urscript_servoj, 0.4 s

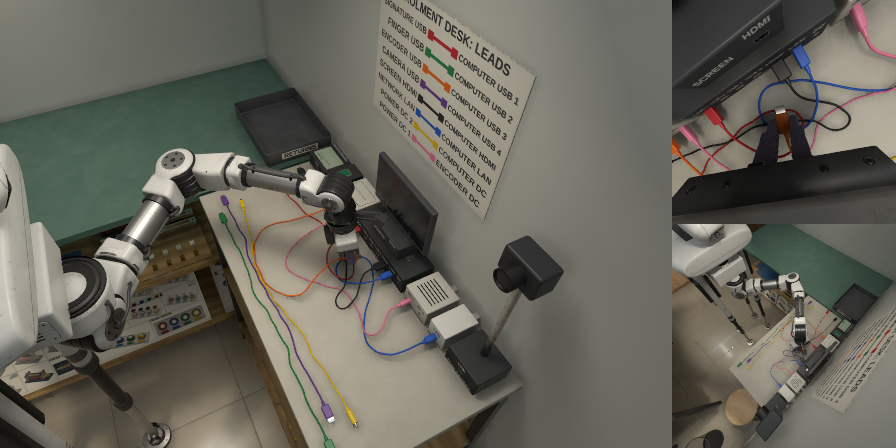R joints -52 97 84 98 -93 -86 -28, 794 6 63, 16 -6 -99, -33 -95 0, 16. Torso joints 539. Base. Camera 444 -600 976, 30 59 -75, 89 -45 1
servoj([-0.9006, 1.6928, 1.4645, 1.7130, -1.6270, -1.5081, -0.4910])
rq_move(218)
set_torso([0.539])
set_base([0.000, 0.000, 0.0000])

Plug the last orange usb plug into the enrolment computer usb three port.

servoj([-0.8872, 1.6791, 1.5276, 1.6001, -1.5685, -1.4717, -0.6727])
rq_move(255)
set_base([0.000, 0.000, -0.0001])
